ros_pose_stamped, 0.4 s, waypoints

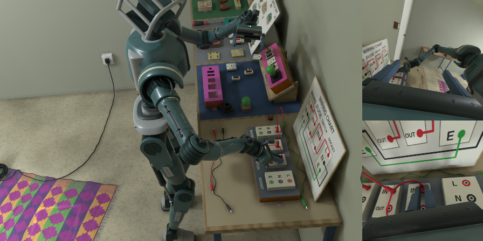R 515 -323 895, 75 12 -65, 16 -99 0, 11. L 431 59 1230, -15 -99 -7, -98 14 14, 110. Base. Camera 200 -1568 2320, -5 73 -68, 100 -2 -9
right_pose: {position: {x: 0.5153, y: -0.3225, z: 0.8947}, orientation: {x: -0.905, y: -0.074, z: -0.417, w: 0.032}}
right_gripper: {position: 0.0107}
left_pose: {position: {x: 0.4312, y: 0.0590, z: 1.2302}, orientation: {x: 0.513, y: -0.521, z: 0.407, w: 0.547}}
left_gripper: {position: 0.1100}
base: {forward: 0.0000, left: 0.0000, turn_left: 0.000}

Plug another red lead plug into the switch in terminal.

right_pose: {position: {x: 0.5053, y: -0.3106, z: 0.8983}, orientation: {x: -0.905, y: -0.075, z: -0.418, w: 0.033}}
right_gripper: {position: 0.0209}
left_pose: {position: {x: 0.4308, y: 0.0593, z: 1.2295}, orientation: {x: 0.513, y: -0.521, z: 0.407, w: 0.547}}
base: {forward: 0.0001, left: 0.0000, turn_left: 0.000}
